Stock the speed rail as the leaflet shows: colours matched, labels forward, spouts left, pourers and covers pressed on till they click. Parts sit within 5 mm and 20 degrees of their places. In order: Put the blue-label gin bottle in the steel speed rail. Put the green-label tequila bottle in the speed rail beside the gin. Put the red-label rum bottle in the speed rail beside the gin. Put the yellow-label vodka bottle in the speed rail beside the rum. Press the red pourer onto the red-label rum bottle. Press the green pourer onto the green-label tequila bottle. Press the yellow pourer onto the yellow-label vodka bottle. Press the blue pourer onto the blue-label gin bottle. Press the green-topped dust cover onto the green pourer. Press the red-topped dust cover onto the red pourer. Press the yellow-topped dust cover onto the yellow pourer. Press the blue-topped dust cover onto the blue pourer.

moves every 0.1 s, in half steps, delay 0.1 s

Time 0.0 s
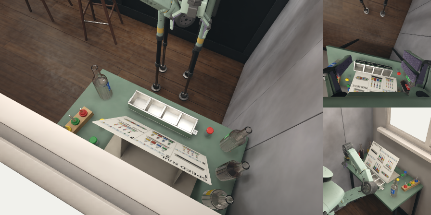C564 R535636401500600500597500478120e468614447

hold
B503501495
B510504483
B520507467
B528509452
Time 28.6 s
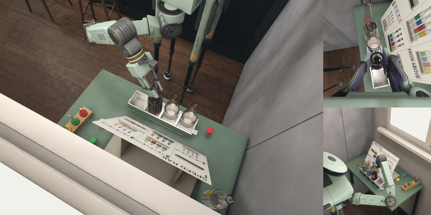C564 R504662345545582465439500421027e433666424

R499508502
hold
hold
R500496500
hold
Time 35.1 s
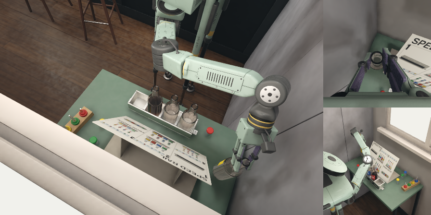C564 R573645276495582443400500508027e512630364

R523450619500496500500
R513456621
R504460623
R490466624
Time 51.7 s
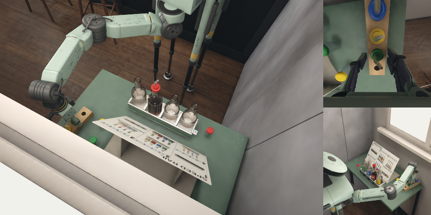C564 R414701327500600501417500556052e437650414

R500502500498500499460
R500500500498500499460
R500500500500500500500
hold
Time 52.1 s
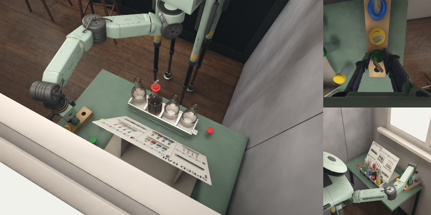C564 R414701327500600500417500556034e437651414

hold
hold
R500480500
R502458501
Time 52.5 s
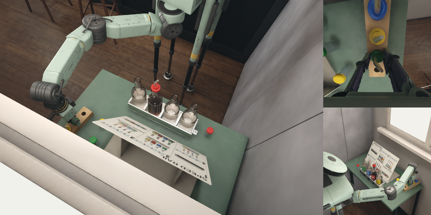C564 R414701327500600500417500556034e437651414

R506442501500496500500
R514438502500488500500
R538432503500466500500e506474502
R560428506500444500500
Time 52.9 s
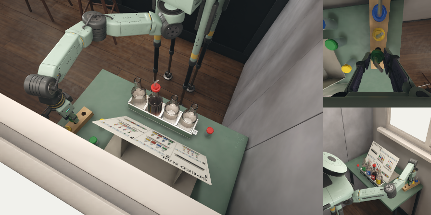C564 R416690327500600500415500553034e439645413

R577428507502430501500
R586430508503424499500
R593432507501420498500
R593436505501422498500
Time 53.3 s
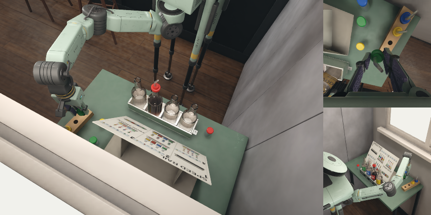C564 R434672329499600500400499499034e440637415

R593442501501422498500
R594446499501420498500
R590448497501420498500
R589450495503422499500e526468474
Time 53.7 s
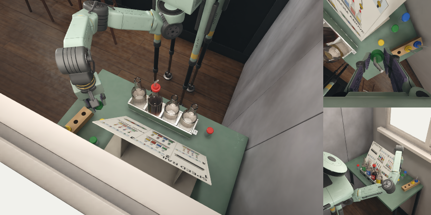C564 R452661330500600499414499449034e443633413

R584454492502424501500e529464473
R580456491500422500500e529474469
R579462488501420498500
R579466488501422498500
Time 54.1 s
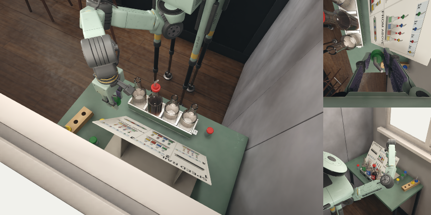C564 R470650328499600500458500409034e449627407

R589470490500420500500e532486461
R599474492500422500500e537480464
R612480493500424500500e543480460
R620484495501426498500e548486455
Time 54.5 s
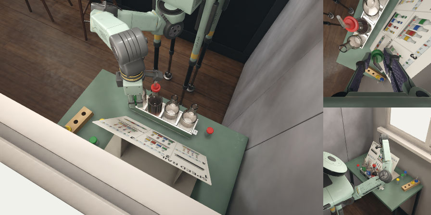C564 R490644326499600500517500401034e456624399

R623486498501432498500e549490451
R623490498501436498500e551496452
R623496498498440499500e556496450
R619502501498444499500e560500452
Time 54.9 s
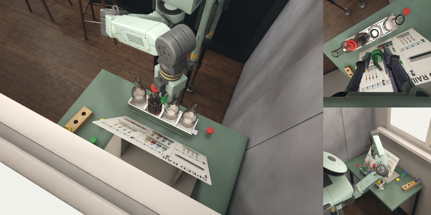C564 R517641326500600501565501424034e467621388

R597506502500456500500
R574508501501466498500
R546510500501480498500
R518510499
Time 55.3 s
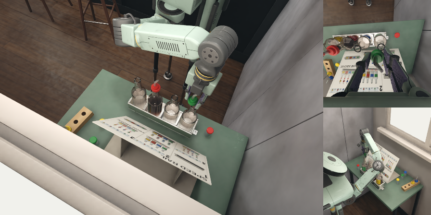C564 R539642326499600500587501451034e479621379

R504506500498498499500
hold
hold
hold
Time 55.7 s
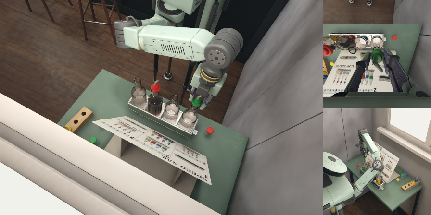C564 R541643326500600500589500454034e480622378

R499514502
R499528502
R499538502
R499542502
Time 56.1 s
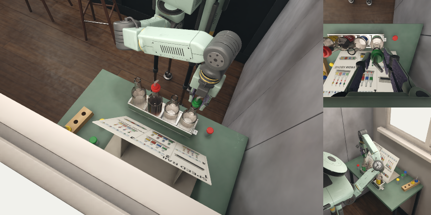C564 R541647326500600500589500454034e477625378

R500534500
R500522500
R500516500
R501522498
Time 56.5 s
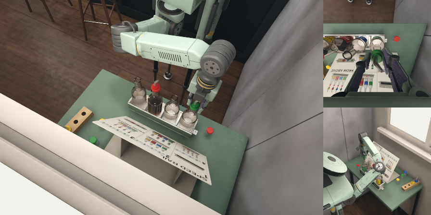C564 R541652327500600499589500454034e476627378

R501524498503500499500
hold
hold
R501512498
R501504498503500499512
